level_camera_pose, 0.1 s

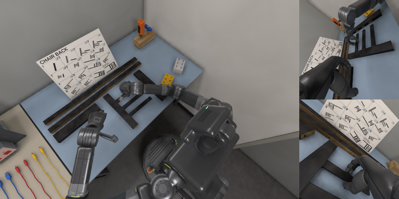R -111 910 472, -1 100 1, -69 -2 72, 28, tips 15 22 125, 24 65 126, 6 66 125, -10 42 56, -22 42 51. L -218 779 214, -25 97 5, -17 1 -99, 68, tips 15 -5 124, 24 -88 126, 6 -88 125, -10 -40 66, -21 -39 60. Base. Camera 930, 6 90 43, 100 -7 0
R472728368499600501431498572028t500500500i500500500m500500500r500500500l500500500 L446695303475597505483501401068t500500500i500500500m500500500r500500500l500500500 B500500500

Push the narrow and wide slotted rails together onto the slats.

R472728368499600501431498572044t500495500i500510500m500509500r500498505l500498505
